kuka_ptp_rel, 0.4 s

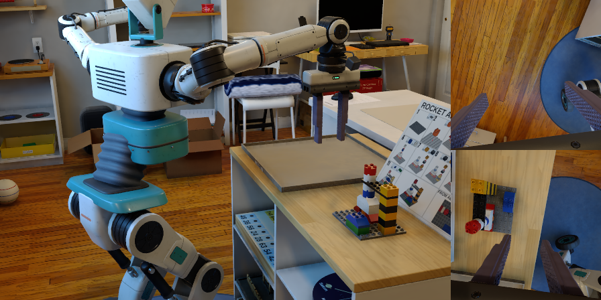R joints 60 127 -51 99 -70 100 -83, 178 -615 248, 1 0 -100, -89 45 -1, 50. L joints -9 110 17 93 110 -96 9, 383 503 238, 0 0 -100, 0 -100 0, 128. Torso joints 244. Base. Camera -853 -1387 640, 63 71 -32, 74 -67 -3

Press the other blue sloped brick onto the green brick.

R: PTP_REL {A1 -3.03, A2 3.51, A3 1.60, A4 2.73, A5 3.59, A6 -1.81, A7 0.61}
L: PTP_REL {A1 0.01, A2 -0.05, A3 -0.03, A4 0.02, A5 -0.04, A6 0.03, A7 0.00}
